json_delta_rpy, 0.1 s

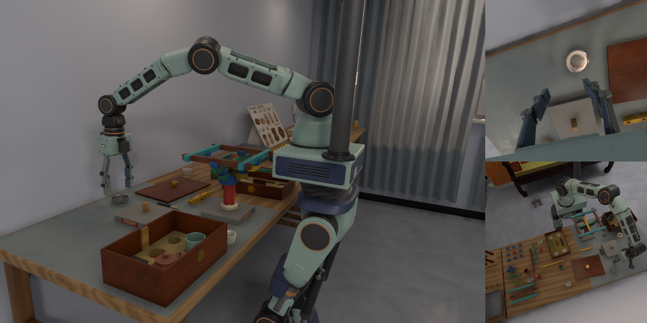R 628 256 883, 1 -1 -100, -4 -100 1, 80. Base. Camera -245 1054 1273, 43 -87 -25, -89 -45 3

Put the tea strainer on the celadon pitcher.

{"arm": {"position": {"x": 12.9, "y": -11.0, "z": -4.6}, "rotation": {"roll": 0.4, "pitch": 0.5, "yaw": -0.1}, "grip": 0.60}}
